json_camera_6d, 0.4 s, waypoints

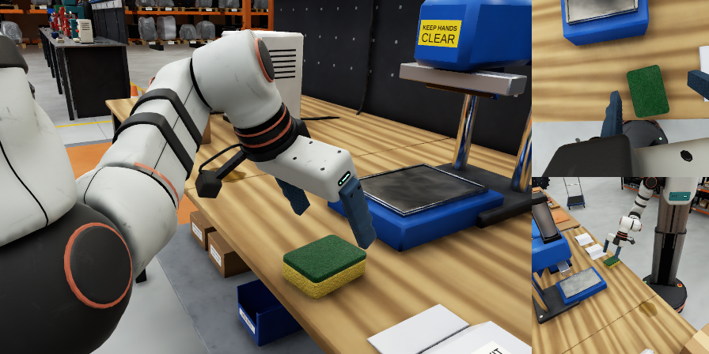R 49 37 531, 38 69 62, 63 29 -72, 96. Camera 1175, 1 -93 -37
{"arm": {"position": [0.049, 0.037, 0.531], "rotation": [0.675, -0.662, 0.326, 0.633, 0.294, -0.716], "gripper": 0.096}}

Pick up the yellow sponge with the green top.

{"arm": {"position": [0.055, 0.039, 0.528], "rotation": [0.671, -0.682, 0.290, 0.616, 0.294, -0.731], "gripper": 0.096}}
